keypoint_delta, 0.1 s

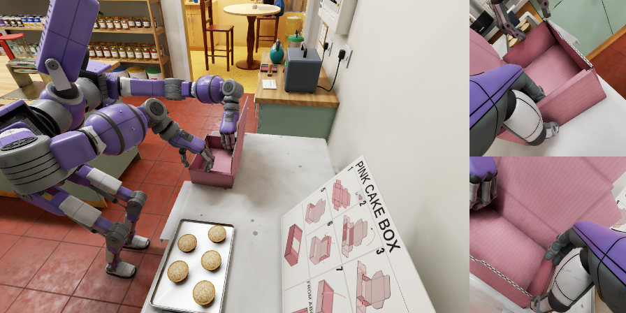R -126 512 589, 4 100 -2, 99 -4 -10, 59, tips 15 10 124, 21 84 126, 4 84 126, -12 84 122. L -31 567 771, 6 100 -4, 18 3 98, 6, tips 16 -35 123, 21 -56 125, 4 -56 126, -13 -58 121. Base. Camera 593, 0 63 78, 100 0 0

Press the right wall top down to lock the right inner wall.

R510483495500496493481503512t500505500i500495500m500493500r500495500 L501502501501501504499501495t500502500i500498500m500498500r500499500 B500500500
